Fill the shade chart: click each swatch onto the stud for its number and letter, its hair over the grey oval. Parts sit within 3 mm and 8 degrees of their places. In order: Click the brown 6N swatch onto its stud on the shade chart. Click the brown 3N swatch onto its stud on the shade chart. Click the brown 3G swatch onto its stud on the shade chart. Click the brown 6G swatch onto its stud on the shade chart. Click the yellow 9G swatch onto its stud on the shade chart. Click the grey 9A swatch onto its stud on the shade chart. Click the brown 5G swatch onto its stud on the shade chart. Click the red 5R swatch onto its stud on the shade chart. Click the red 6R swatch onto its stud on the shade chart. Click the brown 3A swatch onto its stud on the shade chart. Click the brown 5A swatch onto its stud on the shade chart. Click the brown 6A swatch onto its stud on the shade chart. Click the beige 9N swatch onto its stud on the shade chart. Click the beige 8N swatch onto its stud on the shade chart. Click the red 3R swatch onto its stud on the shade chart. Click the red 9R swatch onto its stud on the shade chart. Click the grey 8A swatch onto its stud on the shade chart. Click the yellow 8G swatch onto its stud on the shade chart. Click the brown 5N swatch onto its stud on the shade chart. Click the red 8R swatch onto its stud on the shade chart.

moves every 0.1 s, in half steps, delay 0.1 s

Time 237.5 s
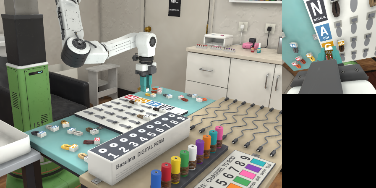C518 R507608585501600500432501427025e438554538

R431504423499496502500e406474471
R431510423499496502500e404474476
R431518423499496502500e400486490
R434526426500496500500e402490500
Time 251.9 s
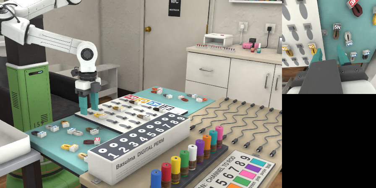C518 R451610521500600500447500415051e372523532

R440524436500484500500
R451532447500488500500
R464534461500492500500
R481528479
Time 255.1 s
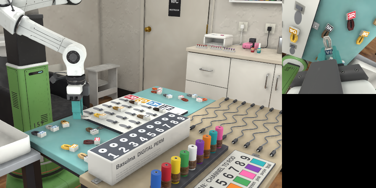C518 R445610510500600500505500400025e371510529

R537498516500418500500
R536498517500418500500
R538500518500418500500
R538500518500418500500e553472477
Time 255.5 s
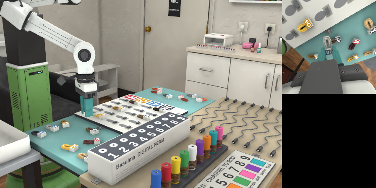C518 R453609513500600500560500420025e380506524

R537500516500420500500
R539498516500420500500
R538500518500418500500
R538498518500418500500e534504491
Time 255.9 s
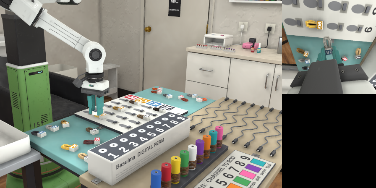C518 R461609517500600500594500467025e391500520

R536500518500418500500e529510493
R538504518500418500500
R539508516500418500500e535512493
R537514516500420500500e535520495
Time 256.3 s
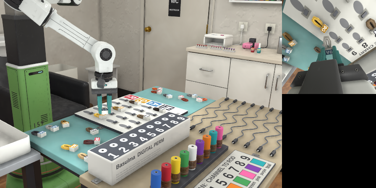C518 R469610521500600500597500526025e399501518

R535522515501424498500
R531528513498440499500e534524497
R522528509498460499500e514540502
R510524507500480500500e503536503
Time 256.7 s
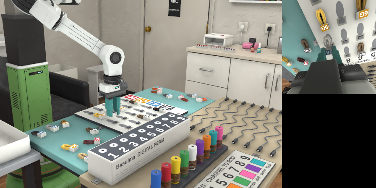C518 R476614524500600500570500571025e407505517

R503518503
R500510500
hold
hold
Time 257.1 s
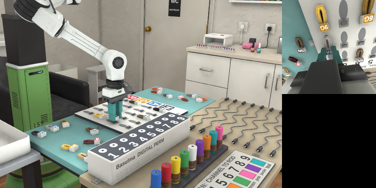C518 R477618525500600500564500577025e408510517

hold
R500506500
R500512500
R503512499
R501506498
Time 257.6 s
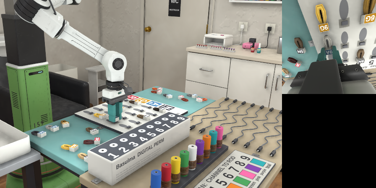C518 R477620525500600500564500577025e408511518

R500502500
R499502502
hold
R498504499
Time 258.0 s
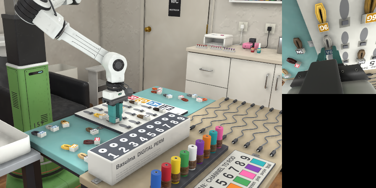C518 R478620524500600500564500577025e408512518

R498512499e497516503
R500520500e493530506
R500528500e490540509
R500534500e489546511
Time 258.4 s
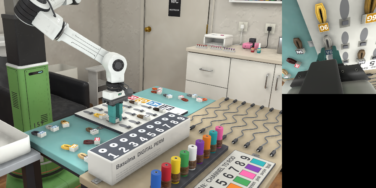C518 R478620524500600500564500577025e407513518

R500536500e494538508
R501502498500500500500
hold
hold
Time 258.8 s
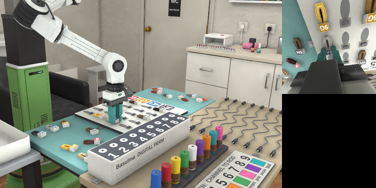C518 R477621524499600500564500577025e406516519

hold
hold
R503492499
R503486499499500497500
R503484499
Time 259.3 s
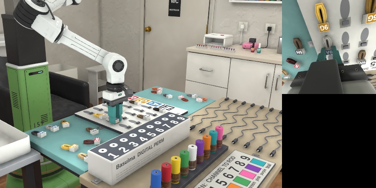C518 R477621524499600500564500577025e406516519

R499490502
hold
hold
hold
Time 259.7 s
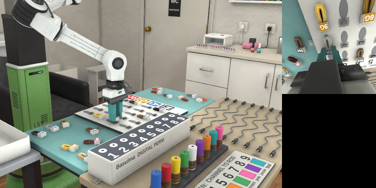C518 R478619524500600500564500577025e405514518

R498504499
R497510501
R497510501
R500506500
R500504500
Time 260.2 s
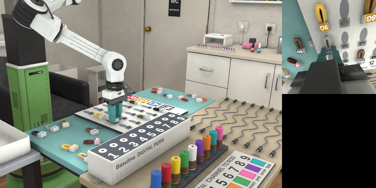C518 R477620524500600500564500577025e405515519

hold
hold
R498502499
R498508499
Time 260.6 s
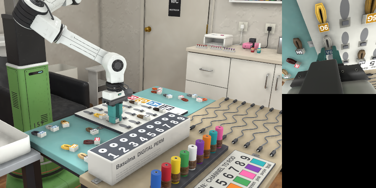C518 R477621524500600500564500577025e405516519

R500516500
R500520500
R500526500
R500528500
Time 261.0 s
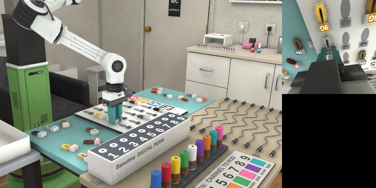C518 R477621524500600500564500577025e405516519

R500524500
R500512500
R500500500
R500498500
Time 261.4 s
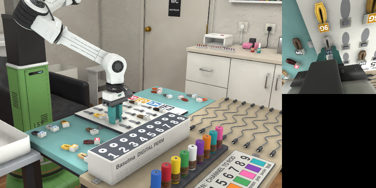C518 R477621524500600500564500577025e405516519

hold
hold
R500498500500500500512
hold
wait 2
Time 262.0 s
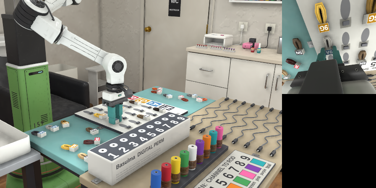C518 R477621524500600500564500577031e405516519

hold
hold
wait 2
R500482500
R494464499
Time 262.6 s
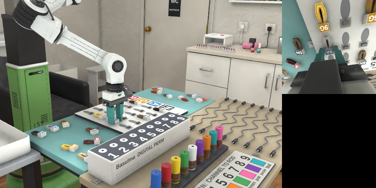C518 R477621524500600500564500577037e405516519

R473456497500506500500
R449458498500510500500e448462504
R418466493500518500500e418460513
R397474491500524500500
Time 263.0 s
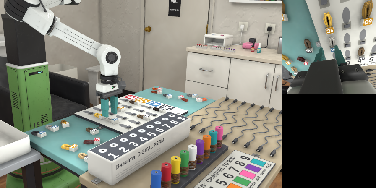C518 R472613524500600500566500575037e399510519

R387488491501530498500
R386500493500530500500
R384516492502530501500
R390526492502528501500e400526562
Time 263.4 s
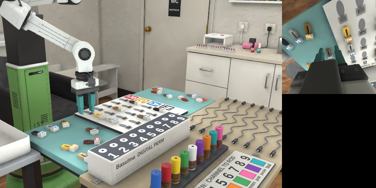C518 R446611522500600500581500558037e377505526

R410534492500522500500e415544562
R435536494500514500500e439546552
R465530496e466538533
R486520498e488534519
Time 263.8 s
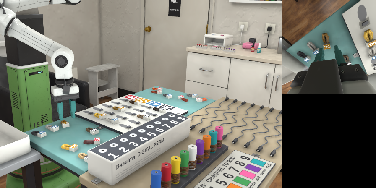C518 R430617521501600500588499547037e360511537

Re496520509
R500502500
hold
hold
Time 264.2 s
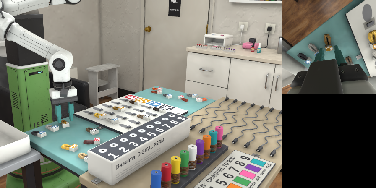C518 R429619520500600500589499546037e358516540

R500504500
R499510502
R499518502
R499522502
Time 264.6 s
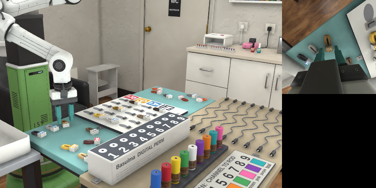C518 R428621521500600500589499546037e358517540

R500518500
R500512500
R500506500
hold
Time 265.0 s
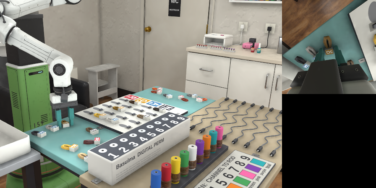C518 R428624521500600500589500546037e359519541

hold
R500498500499502502464
hold
R500500500500500500500
hold
